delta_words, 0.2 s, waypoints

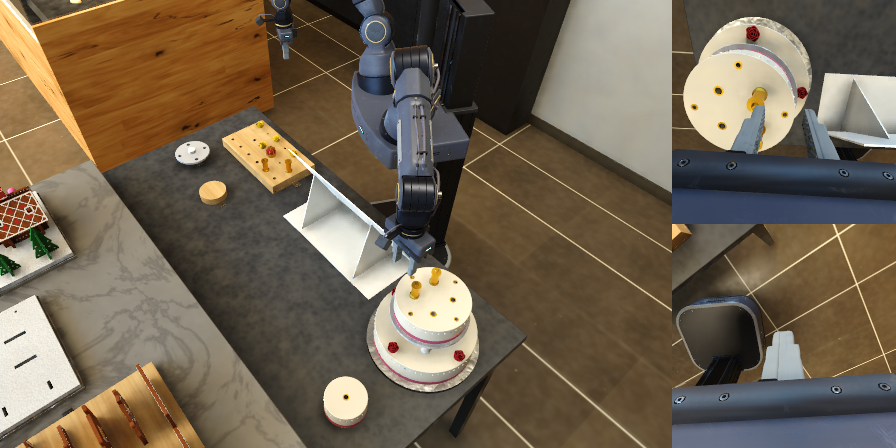R -187 1031 1779, 0 100 0, -22 0 98, 0. L 162 931 706, 0 100 0, -61 0 79, 39. Base. Camera 1235, 0 75 66, 100 0 0

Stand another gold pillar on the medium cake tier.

R away 1 tipaway 0 open 1 L left 82 up 12 away 69 tipaway 0 B500500500
